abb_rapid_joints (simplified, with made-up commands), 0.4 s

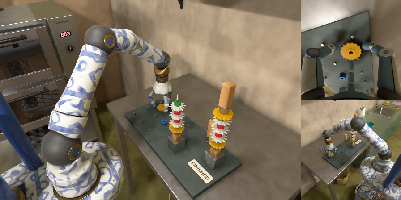R joints -31 40 -15 88 12 53 59, 543 189 41, 0 0 -100, 70 -71 0, 66, tips 0 -42 147, 35 21 147, -35 20 146. Torso joints 571. Base. Camera 94 -488 661, 40 71 -58, 85 -52 -5
MoveAbsJ [-31.3,39.8,-14.6,88.4,11.6,53.4,58.5], v10, fine, tool0;
g_MoveTo 66.2;
Set_thumb [0.0,-41.5,146.5];
Set_index [35.5,20.6,146.6];
Set_middle [-35.4,20.3,146.4];
Set_torso [571.2];
Set_base [0.0,0.0,0.0];

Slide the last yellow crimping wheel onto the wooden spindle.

MoveAbsJ [-31.3,40.1,-14.5,88.7,11.7,52.7,58.5], v10, fine, tool0;
g_MoveTo 58.4;
Set_thumb [0.0,-36.5,146.5];
Set_index [30.4,17.6,146.6];
Set_middle [-30.4,17.3,146.4];
Set_base [-0.1,0.1,0.0];
